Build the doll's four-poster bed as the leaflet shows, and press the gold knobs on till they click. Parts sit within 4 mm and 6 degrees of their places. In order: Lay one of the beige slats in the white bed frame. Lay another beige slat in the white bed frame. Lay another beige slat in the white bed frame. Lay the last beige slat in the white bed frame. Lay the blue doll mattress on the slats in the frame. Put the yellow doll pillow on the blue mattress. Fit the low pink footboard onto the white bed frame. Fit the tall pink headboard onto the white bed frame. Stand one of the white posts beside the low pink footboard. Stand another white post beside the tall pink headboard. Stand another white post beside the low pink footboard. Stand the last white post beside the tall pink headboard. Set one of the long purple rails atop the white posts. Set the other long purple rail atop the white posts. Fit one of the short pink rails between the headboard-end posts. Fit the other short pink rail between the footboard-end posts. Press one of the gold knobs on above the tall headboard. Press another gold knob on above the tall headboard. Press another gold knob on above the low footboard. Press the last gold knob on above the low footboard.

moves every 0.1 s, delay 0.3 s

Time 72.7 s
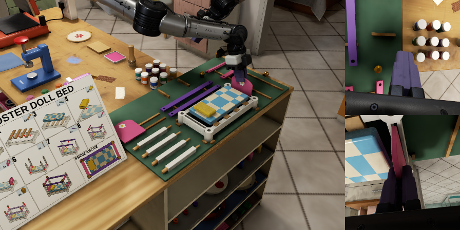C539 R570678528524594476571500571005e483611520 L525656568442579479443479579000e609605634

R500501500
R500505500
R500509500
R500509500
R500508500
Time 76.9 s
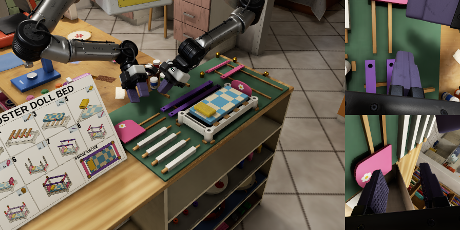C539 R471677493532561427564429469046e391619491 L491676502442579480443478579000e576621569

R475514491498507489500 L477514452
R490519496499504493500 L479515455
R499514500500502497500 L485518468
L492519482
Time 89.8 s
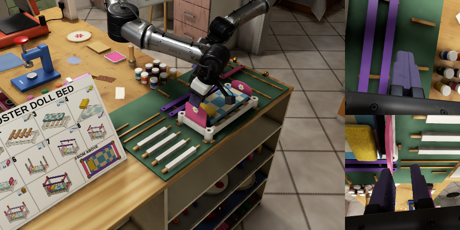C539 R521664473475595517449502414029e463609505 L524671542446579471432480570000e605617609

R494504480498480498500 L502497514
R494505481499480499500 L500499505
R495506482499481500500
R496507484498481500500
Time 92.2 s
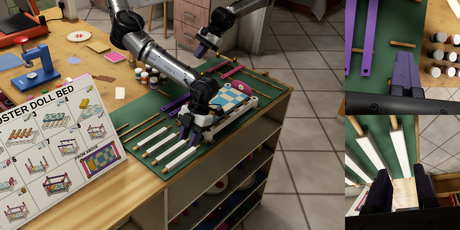C539 R515686448475594475571500429032e465617507 L527669557446579471432479570000e614614620

R500518500500500500500
R500511499
R500504499
hold
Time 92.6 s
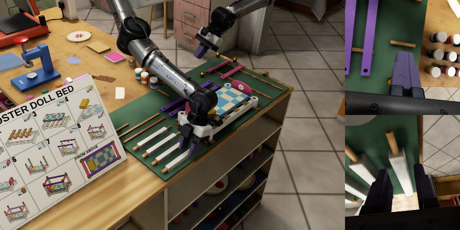C539 R515697449476594476570500429032e469623510 L527669557446579471432479570000e614614620

hold
R500500500500500500468
hold
hold
hold
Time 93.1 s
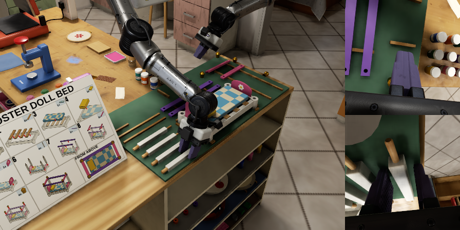C539 R515699448476594476570500429032e471625512 L527669557446579471432479570000e614614620

hold
hold
hold
hold
hold
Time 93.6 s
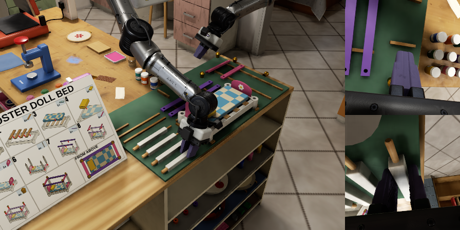C539 R515699448476594476570500429017e471625512 L527669557446579471432479570000e614614620

hold
R500485500502500498500
R501469501505500495500
R501453500509500491500e473471484
R502447501512500488500e474469485
R503443502514500487500
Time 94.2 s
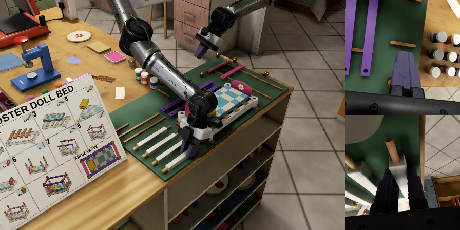C539 R515697449477594477570500429016e470624511 L527669557446579472432479570000e614614620

R504443504514500486500
R507446507514500486500
R511451512515500486500
R517460518515500486500
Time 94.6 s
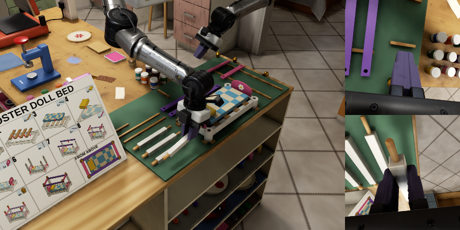C539 R516676449491599492570500429016e459613505 L527669557446579471432479570000e614614620

R523467523514500486500
R529476529514500486500e500498500
R534483534515500486500e504503501
R539491538514500486500e506509502
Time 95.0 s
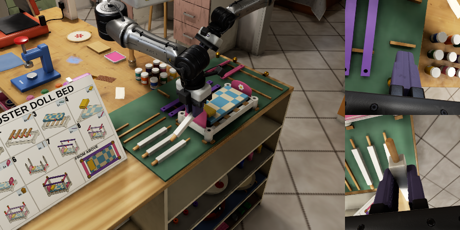C539 R521656454512599512570500429016e454606503 L527669557446579471432479570000e614614620

R542496542514500486500e508514503
R543498544514500486500e509516504
R543498543514500486500
R543498542514500486500
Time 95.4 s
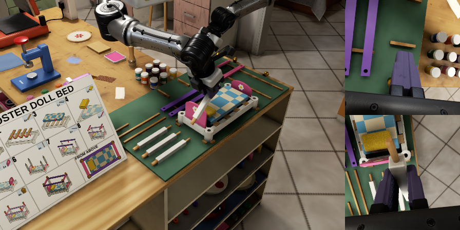C539 R534648467531590531571500429016e455608503 L527668557446579471432479570000e614614620

R543498543513501486500
R542498543513501486500
R542497543514500486500e519520511
R542497542514500486500e522521513
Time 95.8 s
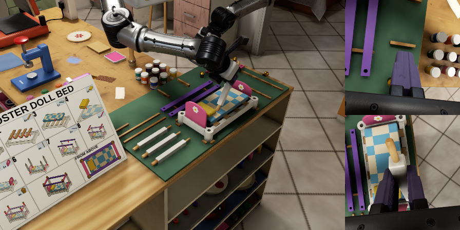C539 R552647486547574548571501429016e460615505 L527669557446579471432479570000e614614620

R541499540513500486500e523522515
R535510535512500487500
R527521527510500489500 L500500500
R515528516507500494500
